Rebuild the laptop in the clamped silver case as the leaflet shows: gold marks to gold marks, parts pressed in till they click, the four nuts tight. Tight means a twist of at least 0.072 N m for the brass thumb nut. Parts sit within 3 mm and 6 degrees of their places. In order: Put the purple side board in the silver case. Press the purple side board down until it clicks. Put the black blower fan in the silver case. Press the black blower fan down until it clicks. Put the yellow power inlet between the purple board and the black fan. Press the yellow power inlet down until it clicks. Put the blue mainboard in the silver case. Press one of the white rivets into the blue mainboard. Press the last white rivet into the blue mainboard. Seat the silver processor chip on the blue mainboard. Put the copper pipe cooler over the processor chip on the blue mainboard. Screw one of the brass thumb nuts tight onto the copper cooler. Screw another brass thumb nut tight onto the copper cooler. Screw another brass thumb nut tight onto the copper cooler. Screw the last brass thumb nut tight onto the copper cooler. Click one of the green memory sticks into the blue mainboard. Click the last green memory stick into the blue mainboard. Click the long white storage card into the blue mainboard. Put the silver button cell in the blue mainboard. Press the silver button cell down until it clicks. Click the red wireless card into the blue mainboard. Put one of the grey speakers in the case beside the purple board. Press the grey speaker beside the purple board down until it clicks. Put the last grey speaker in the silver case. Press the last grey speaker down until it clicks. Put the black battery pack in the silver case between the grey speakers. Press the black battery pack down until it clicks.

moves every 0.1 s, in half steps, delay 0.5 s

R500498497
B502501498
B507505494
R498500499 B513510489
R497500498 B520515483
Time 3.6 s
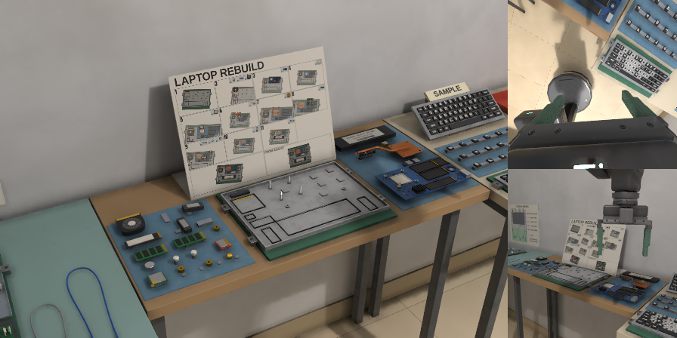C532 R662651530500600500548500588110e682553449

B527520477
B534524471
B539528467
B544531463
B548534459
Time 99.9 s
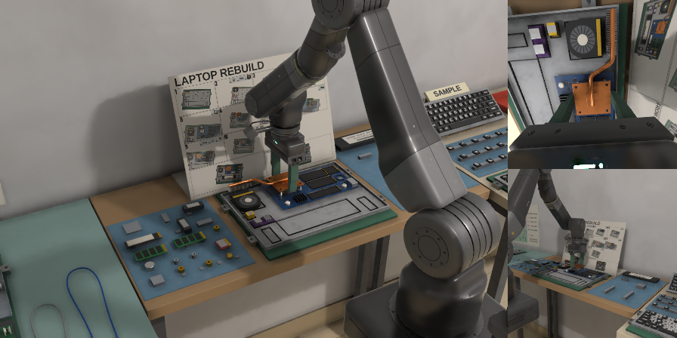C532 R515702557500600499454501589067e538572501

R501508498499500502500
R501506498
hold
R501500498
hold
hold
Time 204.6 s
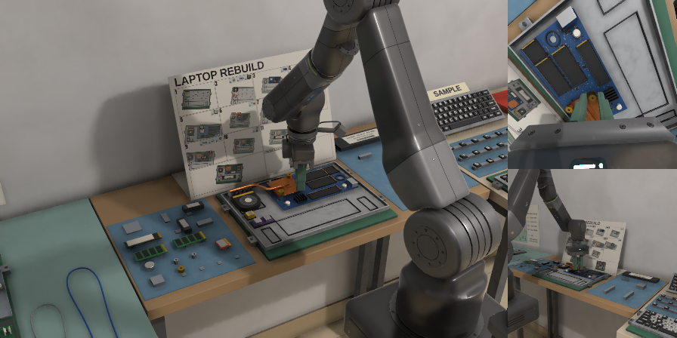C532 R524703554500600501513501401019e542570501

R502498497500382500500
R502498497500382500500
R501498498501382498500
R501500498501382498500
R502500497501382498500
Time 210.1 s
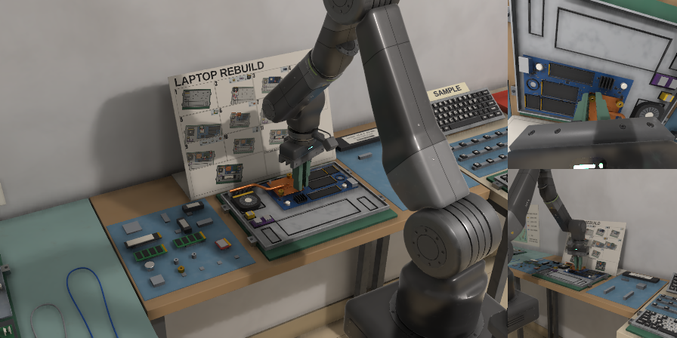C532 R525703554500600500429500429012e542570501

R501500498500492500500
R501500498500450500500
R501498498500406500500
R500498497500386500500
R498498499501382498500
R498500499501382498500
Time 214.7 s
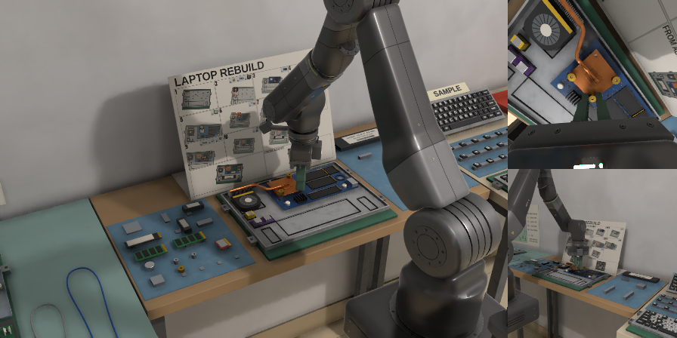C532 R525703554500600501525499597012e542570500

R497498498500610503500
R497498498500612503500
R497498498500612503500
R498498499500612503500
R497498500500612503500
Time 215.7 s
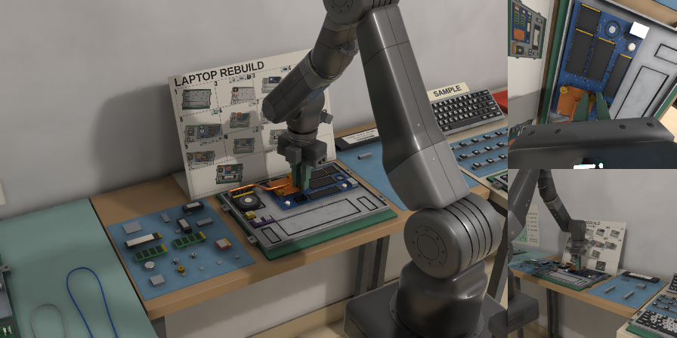C532 R525703554501600501570500429012e542570501

R500498500502604501500
R500498500502564501500
R500498500502522501500
hold
hold
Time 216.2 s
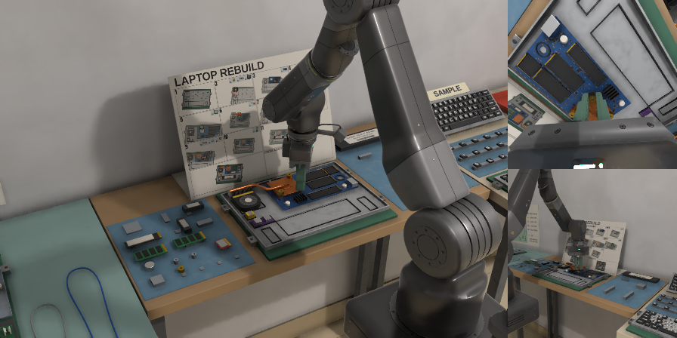C532 R525703554500600500472500404012e542571501

R500498500500500500510
R500498500500500500507
hold
hold
hold
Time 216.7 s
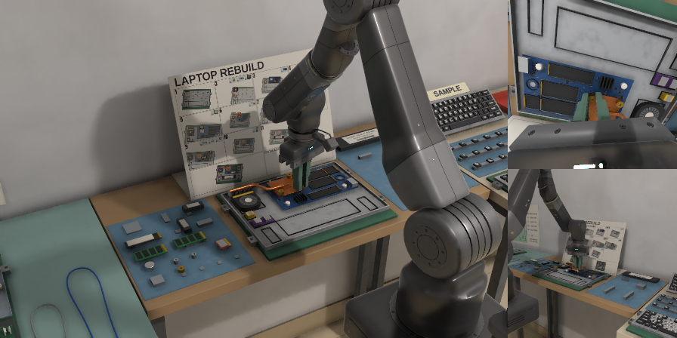C532 R525703554500600500429500429012e542570501

hold
R501498498502472501500
R501498498500426500500
R501500498501394498500
R498500499500382500500
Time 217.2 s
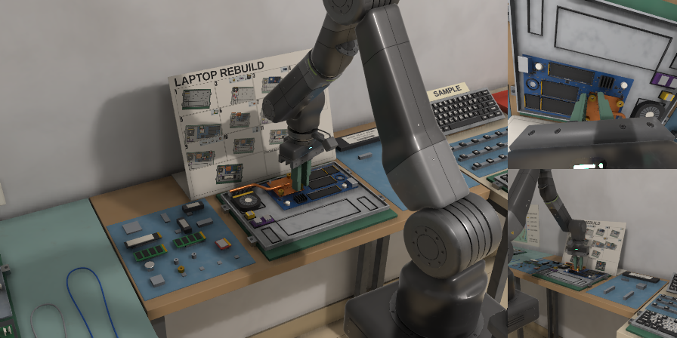C532 R525703554500600500429500429019e542571501

R500498497500380500500
R501498498500382500500
R500498497501382498500
R500500497501382498500
R500500497500382500500
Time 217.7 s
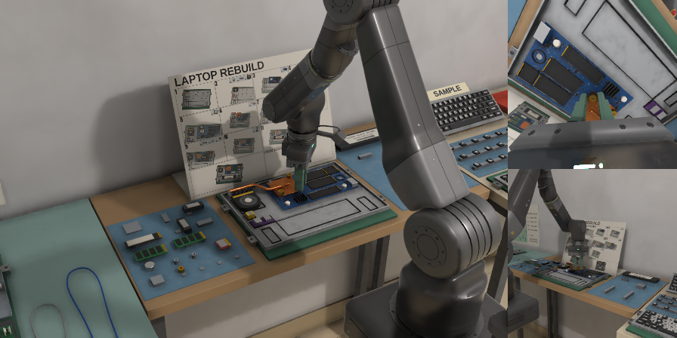C532 R525703554500600501480501402019e542570501

R501498498498382499500
R501498498501382498500
R500498497500382500500
R501498496500382500500
R502500497501380498500
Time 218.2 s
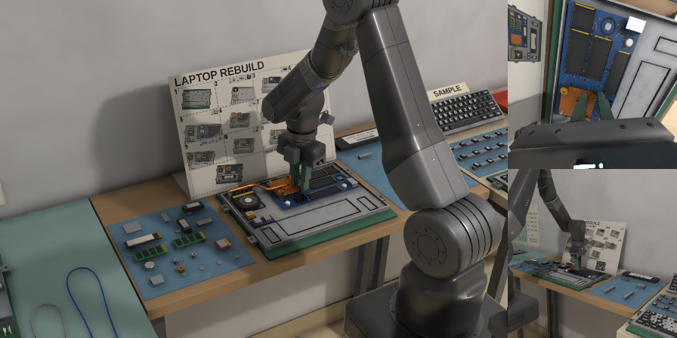C532 R524703554500600501579501439019e542570501

R504500498501380498500
R501498498500382500500
R501498498500382500500
R503498500501382498500
R504500498501382498500
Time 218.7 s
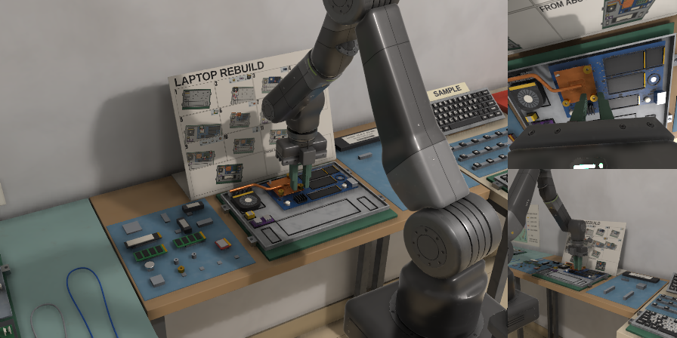C532 R524703554500600500594500534019e542570501

R502500497501382498500
R503498500500382500500
R502498501500382500500
R502498501501382498500
R501498498501382498500
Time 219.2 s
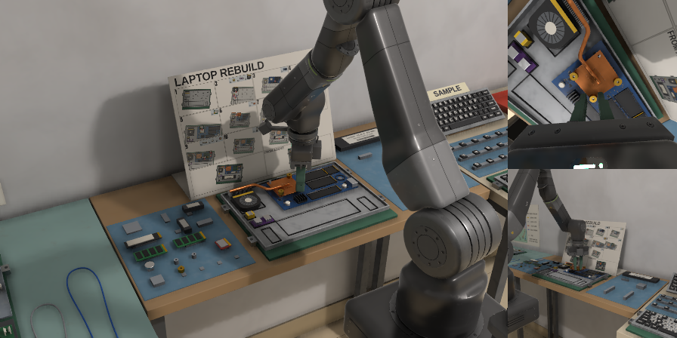C532 R525703554500600501510499599019e542570501

R501498498500400500480
R501500498500436500500
R501500498500492500500
R501498498500554500500
R501498498500594500500
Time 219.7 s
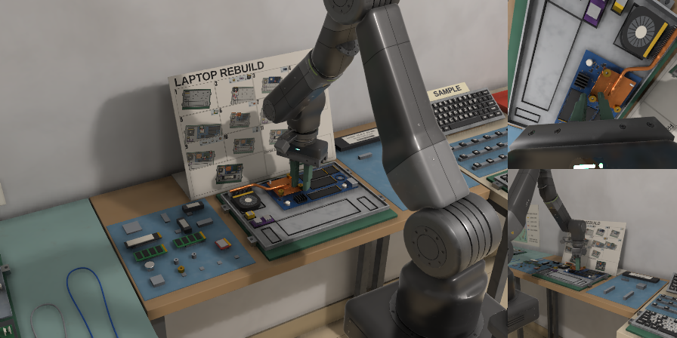C532 R525703554500600501415500553019e542570501

R501498498500606500500
R501498498500608500500
R502498497502608501500
R502498497502608501500
R501498496499608502500
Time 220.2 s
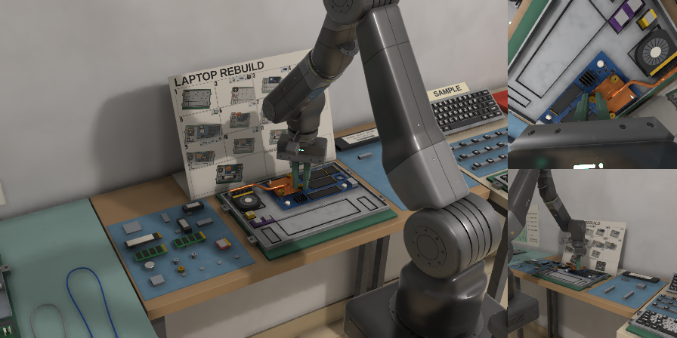C532 R525703554500600500403500524012e542570501

R501498496499608502500
R501498496499608502500
R501498496499606502500
R499498494499606502500
R499498494499608502500
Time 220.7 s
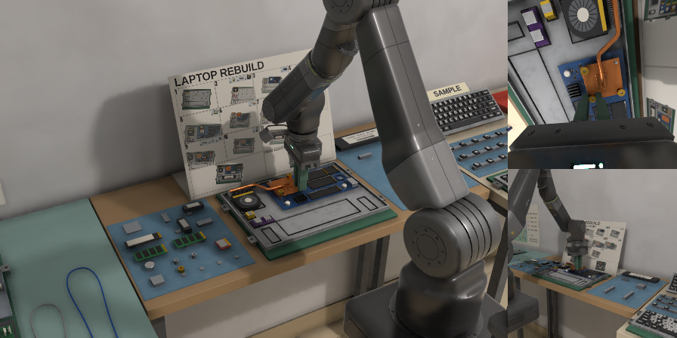C532 R525703554500600501479499598012e542570500

R499498494499608502500
R498498496499608502500
R498498496499608502500
R498498496499608502500
R497498498499608502500
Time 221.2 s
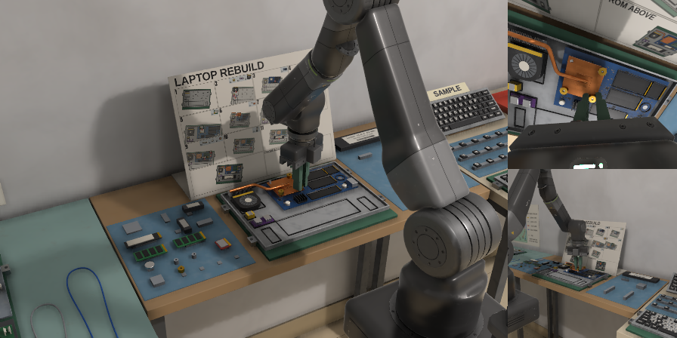C532 R525703554500600501572499570012e542570501

R496498499500608503500
R497498500500608503500
R499498502500608503500
R499498502500608503500
R500498500502610501500
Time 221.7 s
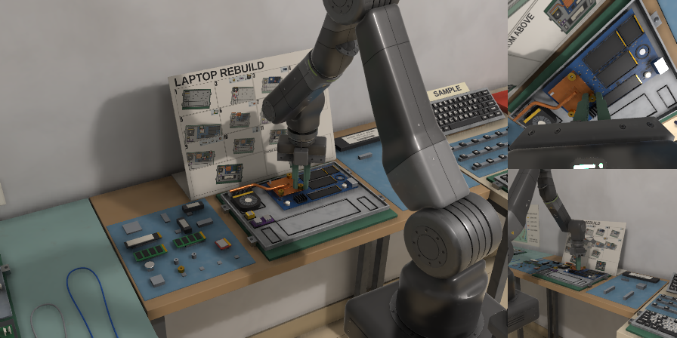C532 R525703554501600501597499476013e542570501

R500498500502610501500
R500498500502584501500
R503498500500540500500
R503498500500512500500
hold
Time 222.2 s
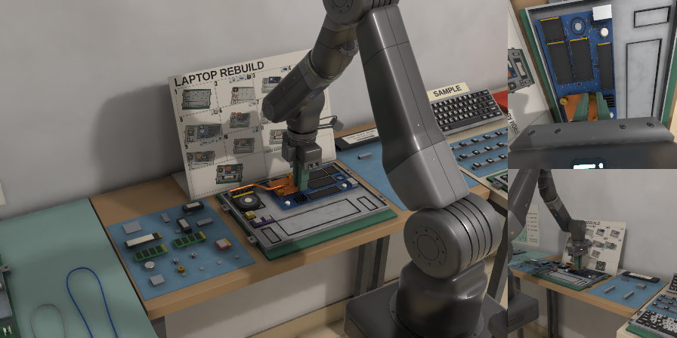C532 R525703554500600500531500405013e542571501

hold
R503498500500544500500
R503498500500580500500
R501498498502560501500
hold
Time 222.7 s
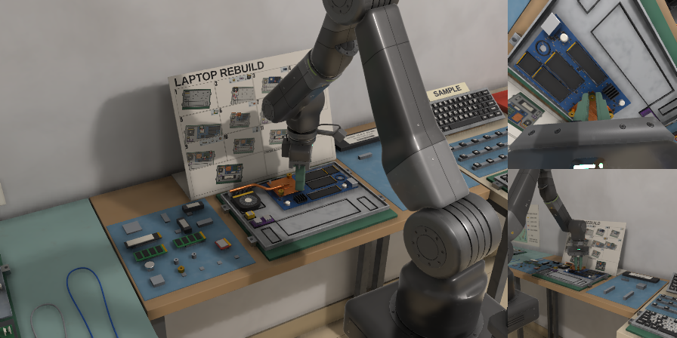C532 R524703554500600500483500401012e542571501

R501498498500504500500
hold
hold
R501498498500522500500
R501498498500540500500
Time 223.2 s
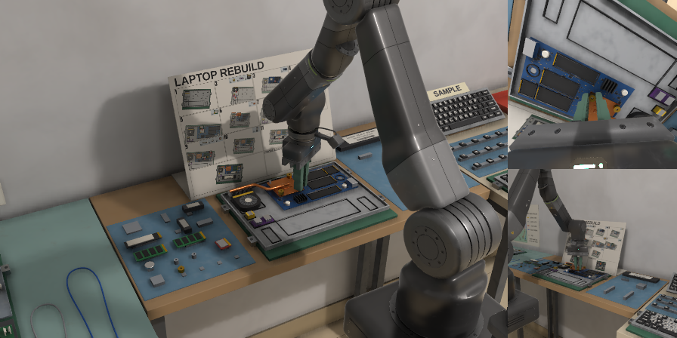C532 R525703554500600501447500415012e542570501

R501498498500530500500
hold
hold
R501498498500500500510
R501498498500500500507
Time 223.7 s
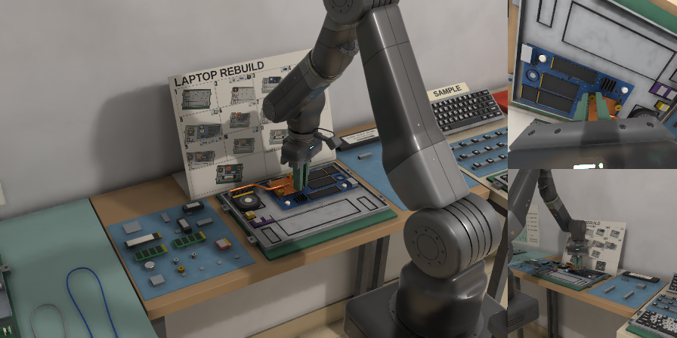C532 R525703554500600500437500422012e542570501

hold
hold
R501496498
R500482497500498500500
R495468494500492500500
R476468472500464500500
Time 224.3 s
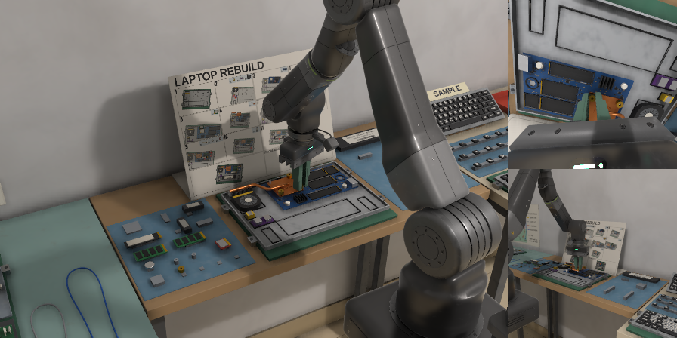C532 R525703554500600500431500428019e542570501

R453476449500432500506
R436488434500414500500
R433496429500406500500
R433498429500404500500
R433498429500404500500
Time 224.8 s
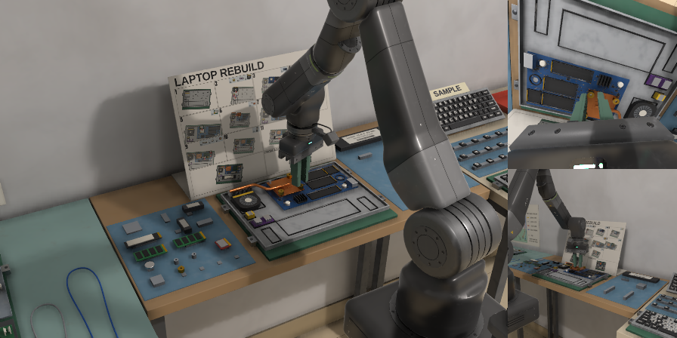C532 R524699553500600500435500424019e543569499

R431500428500404500500
R432500426498404499500
R434498428497404500500
R433498429497404500500
R433498429499404502500
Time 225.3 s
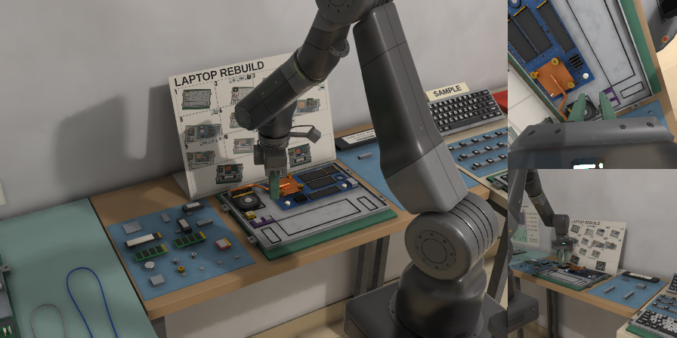C532 R506697535500600501514501401025e537565487

R433500429499402502500
R433500429499402502500
R433498429500404500500
R433498429500404500500
R434500430497406500500
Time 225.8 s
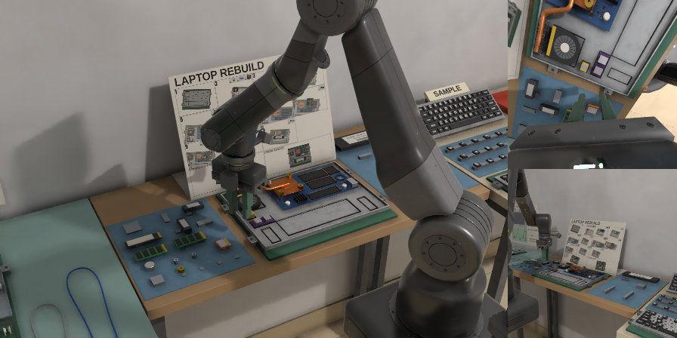C532 R487697516501600500587500450025e529566476

R438508435497412500500
R448518445499424502500
R470528466499454502500
R491532486500484500500
R501522498
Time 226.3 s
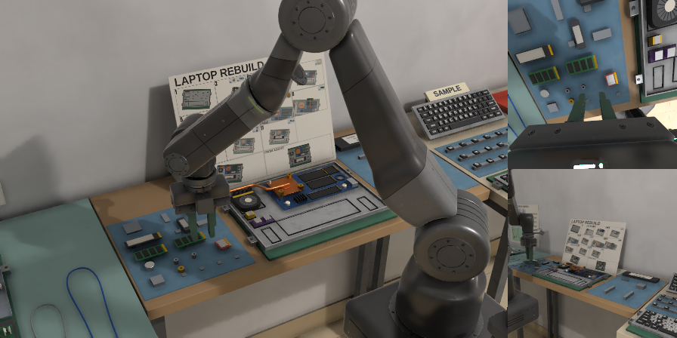C532 R468697497500600501592499539025e521568466

R502508501499500502500
hold
hold
hold
R503510500
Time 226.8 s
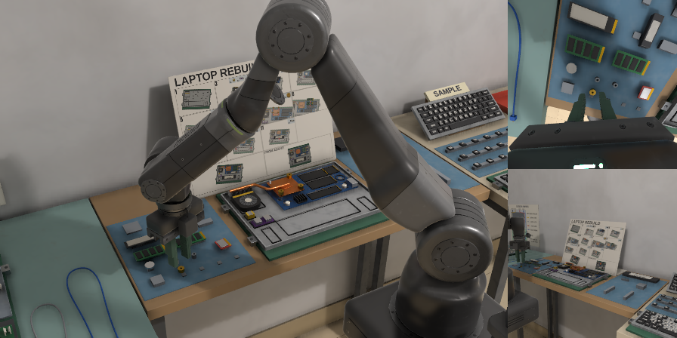C532 R459703487501600500565499576025e512573460

R504520501
R503524500
R503522500
R503514500
hold
hold
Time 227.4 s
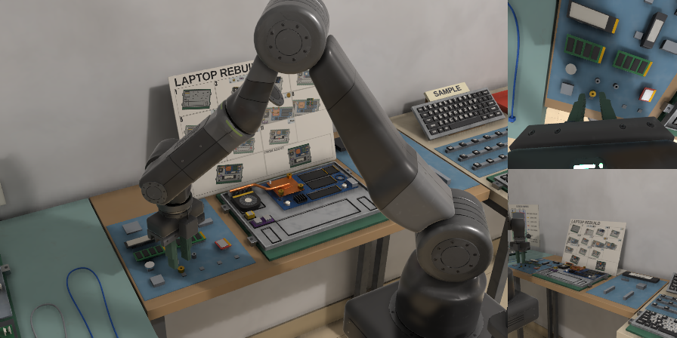C532 R459705487500600500565500576025e511574461

R503498500500500500475
hold
hold
hold
hold
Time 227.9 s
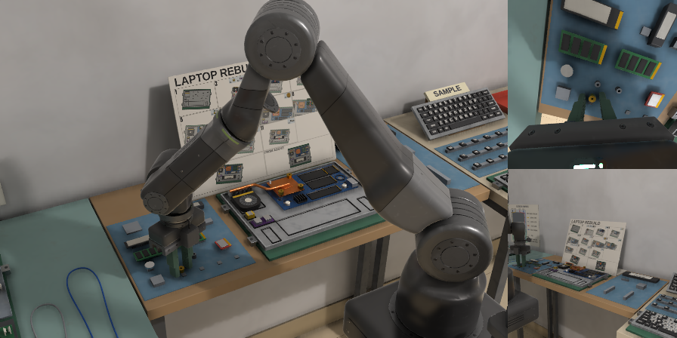C532 R459710487500600500565500576025e508577461

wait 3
R503482500
R503464502500498500500
R511450513500486500500
R521448530500468500500
R537466554500440500500
R551486576500418500500
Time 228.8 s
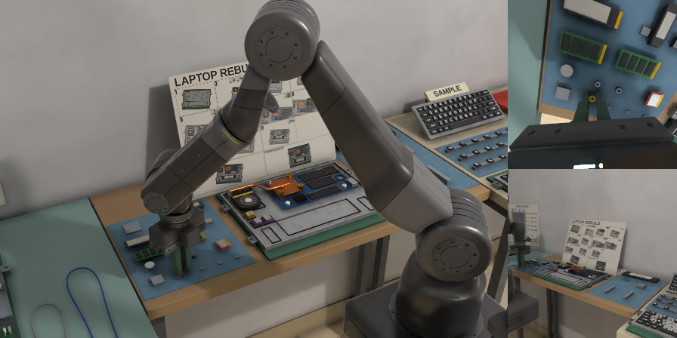C532 R459710487500600500565500576012e508577461

R557496585500408500500
R558498587502404501500
R560500588503404500500
R560500588503404500500
R558498587502404501500
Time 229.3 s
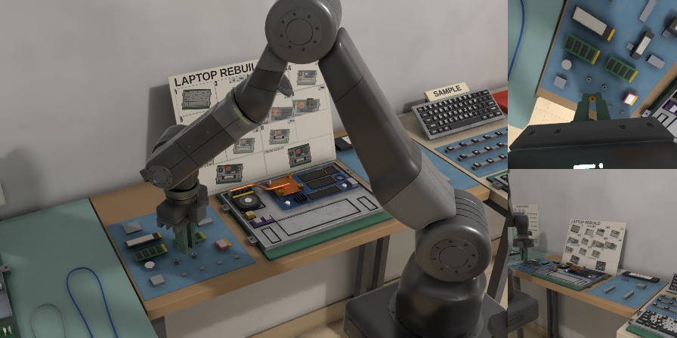C532 R462699492500600500551500586012e516571464

R558498587502404501500
R558498587503402500500
R558500587503402500500
R558498587501404498500
R558498587501404498500
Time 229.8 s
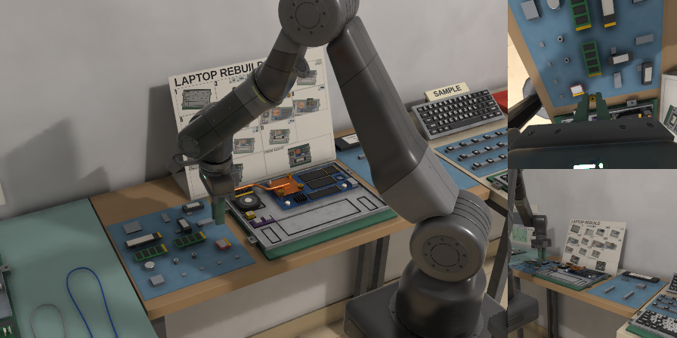C532 R479699517500600500458500591012e523569477

R559498585503404500500
R556500580502410501500
R541504559500432500500
R526510536501458498500
R513510517503480500500
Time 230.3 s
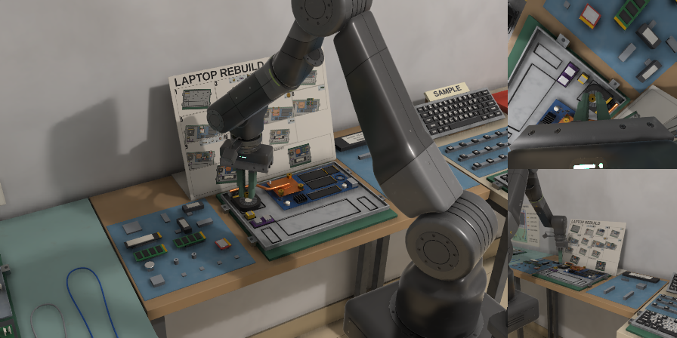C532 R494699541500600500403500523012e529571490

hold
hold
R501498498500500500500
hold
hold
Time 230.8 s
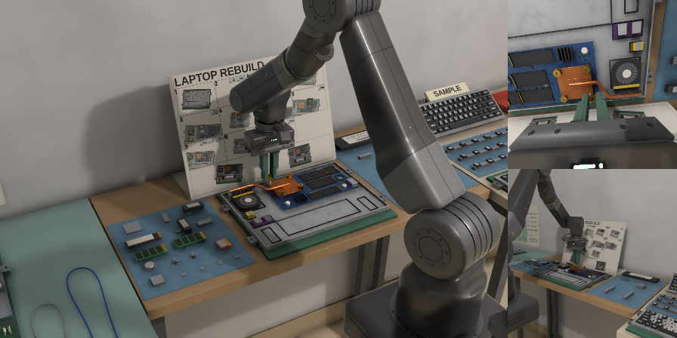C532 R506700560500600500411500455012e534574501

R501502498
R501506496498500499500
R501508496
R501506498
R501506498
R501504498
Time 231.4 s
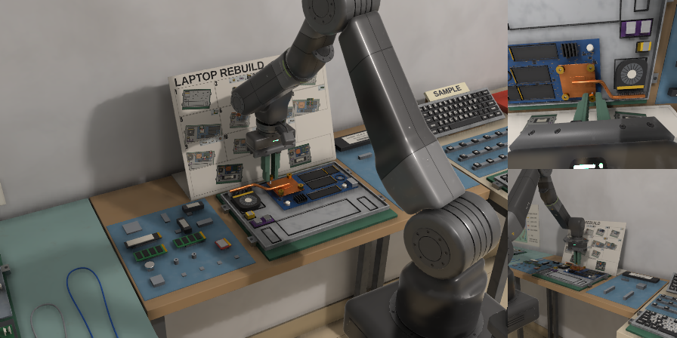C532 R507701560500600501412500453012e534575502

R501502498
hold
hold
R502502497499546502500
R502502497499594502500
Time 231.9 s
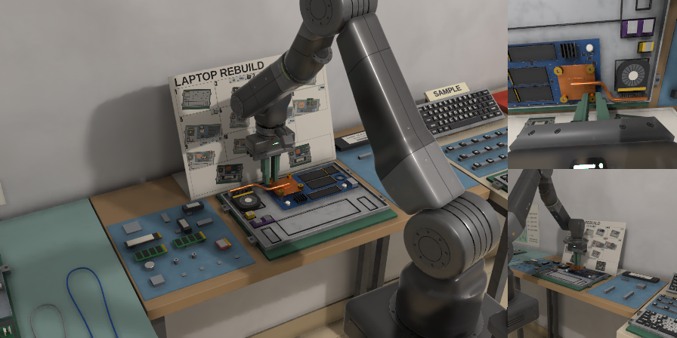C532 R507703560500600500412500453012e533576503

R502502497500612500500
R502502497500612500500
R501502496500612500500
R502502494498612499500
R502502494498614499500
R502502494500614500500
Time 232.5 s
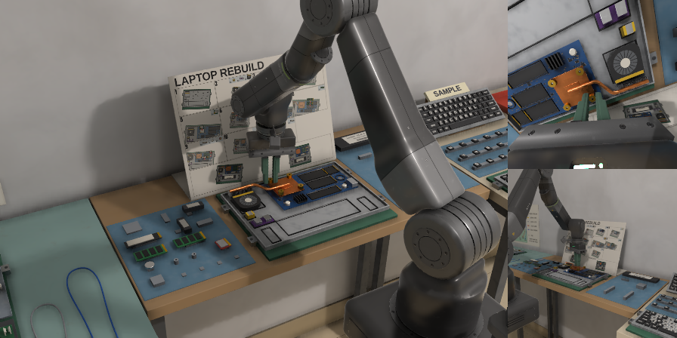C532 R507703560500600500400500495012e533576503

R499502494499612502500
R499502494497612500500
R499502494497614500500
R499502494499614502500
R499502494499612502500
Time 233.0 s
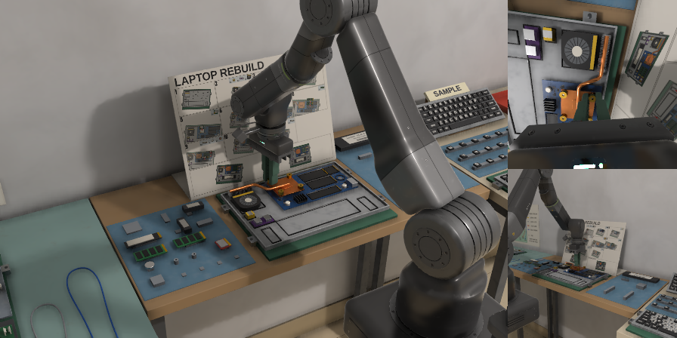C532 R507703560500600501446500584012e533576503

R498500496499612502500
R498502496499614502500
R496502495499614502500
R498502496499612502500
R497500498499612502500
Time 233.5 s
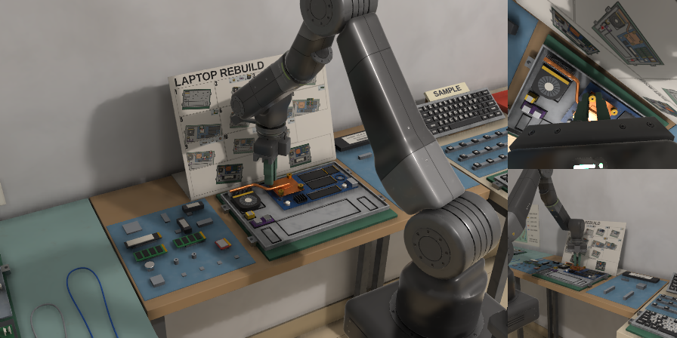C532 R507703560500600500537500593012e533576503

R497502498499614502500
R497502498499614502500
R497502498499612502500
R498500499499612502500
R498502499500614500500
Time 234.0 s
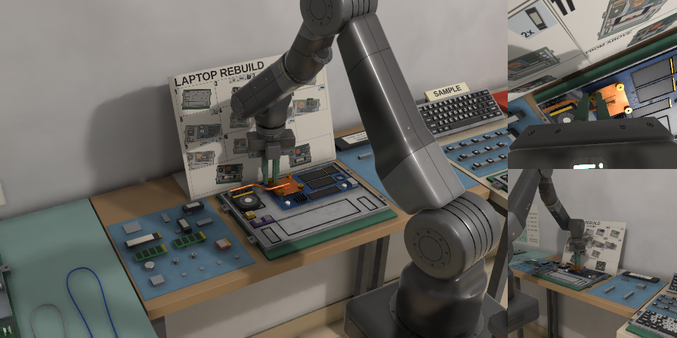C532 R507703560500600500600500504012e533576503

R498502499500614500500
R498502499502612501500
R500500500502612501500
R500500500500614500500
R501502498500606500500
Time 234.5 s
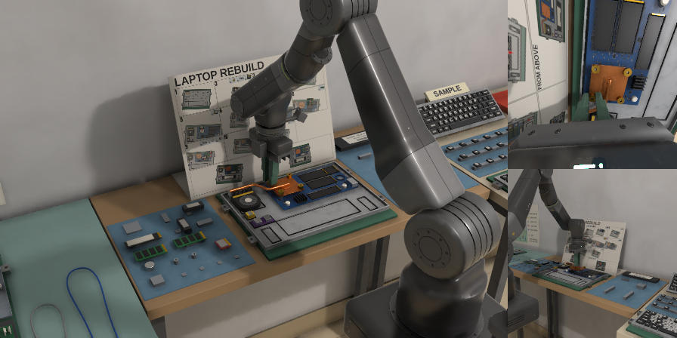C532 R507703560500600500553500415012e533576503

R501500498502566501500
R501500498502524501500
hold
hold
R501500498500500500510
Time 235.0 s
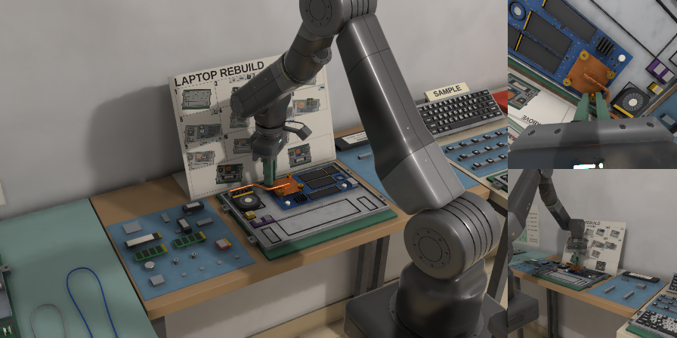C532 R507703560500600500452500412012e533576503

R501500498500500500507
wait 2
R500500500500492500500
R500500500500452500500
R500498500500406500500
R501498498499386502500
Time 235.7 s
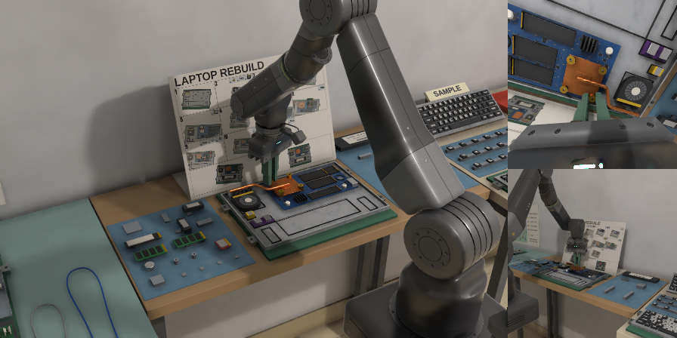C532 R507703560500600500436500423012e533576503

R500498497499382502500
R500498500500382500500
R500498500502382501500
R500498497500382500500
R501498496500382500500
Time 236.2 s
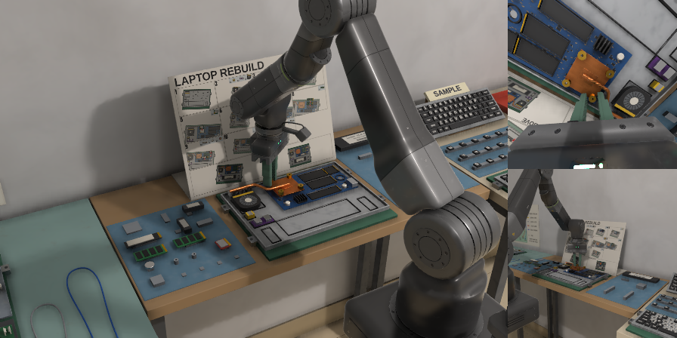C532 R506703560500600500468500405019e533576503

R500498497500382500500
R501498498500382500500
R501498498500382500500
R502498497500382500500
R502498497500382500500
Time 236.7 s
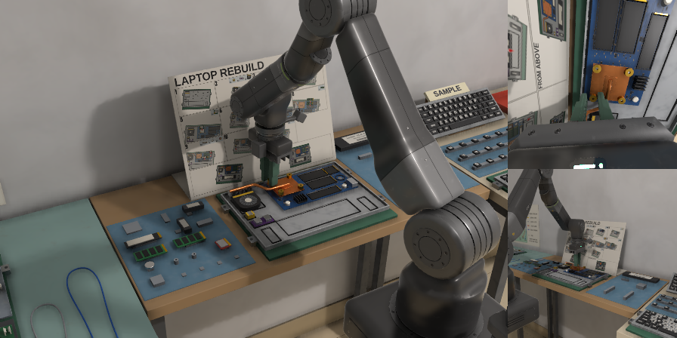C532 R506703560500600500570500429019e533576503

R502498497500382500500
R501498498500382500500
R501498498500382500500
R501500498500382500500
R503500500500382500500
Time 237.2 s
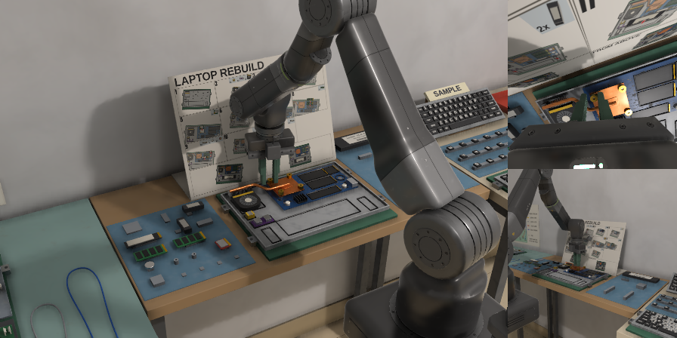C532 R506703560500600500598500521019e533576503

R503498500500382500500
R504498498500382500500
R503498500500382500500
R503498500500382500500
R503498500500382500500
